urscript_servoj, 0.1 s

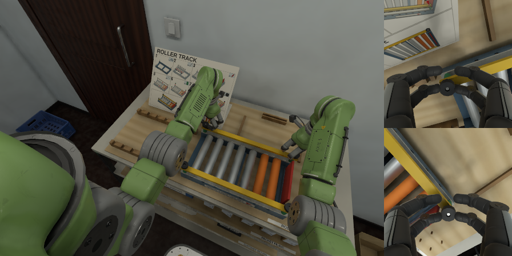R joints -1 33 10 72 126 146 161, 622 -173 986, 5 7 -100, 81 -59 0, 18, tips 19 -17 131, 18 17 131, -18 19 132, -18 -18 132. L joints -1 15 63 22 143 115 -149, 628 184 979, 8 -3 -100, -38 -93 0, 18, tips 19 17 130, 18 -17 131, -18 -20 131, -18 19 131. Torso joints 796. Base. Head 24 52. Camera 105 31 1636, 56 25 -79, 41 -91 0
servoj([-0.0152, 0.5760, 0.1770, 1.2515, 2.1943, 2.5430, 2.8013]) # right
rq_move(219) # right
set_thumb([0.019, -0.017, 0.131]) # right
set_index([0.018, 0.017, 0.131]) # right
set_middle([-0.018, 0.019, 0.132]) # right
set_ring([-0.018, -0.018, 0.132]) # right
servoj([-0.0121, 0.2593, 1.0934, 0.3774, 2.5027, 2.0132, -2.6092]) # left
rq_move(219) # left
set_thumb([0.019, 0.017, 0.130]) # left
set_index([0.018, -0.017, 0.131]) # left
set_middle([-0.018, -0.020, 0.131]) # left
set_ring([-0.018, 0.019, 0.131]) # left
set_torso([0.796])
set_base([0.000, 0.000, 0.0000])
set_head([0.4202, 0.9067])

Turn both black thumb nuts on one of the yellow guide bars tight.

servoj([-0.0156, 0.5726, 0.1795, 1.2509, 2.1948, 2.5434, 2.7843]) # right
rq_move(198) # right
set_thumb([0.019, -0.024, 0.131]) # right
set_index([0.018, 0.025, 0.131]) # right
set_middle([-0.018, 0.017, 0.128]) # right
set_ring([-0.018, -0.018, 0.128]) # right
servoj([-0.0126, 0.2487, 1.1001, 0.3825, 2.5007, 2.0158, -2.6014]) # left
rq_move(195) # left
set_thumb([0.019, 0.025, 0.130]) # left
set_index([0.018, -0.025, 0.131]) # left
set_middle([-0.018, -0.012, 0.124]) # left
set_ring([-0.018, 0.013, 0.124]) # left
set_base([0.000, 0.000, 0.0001])
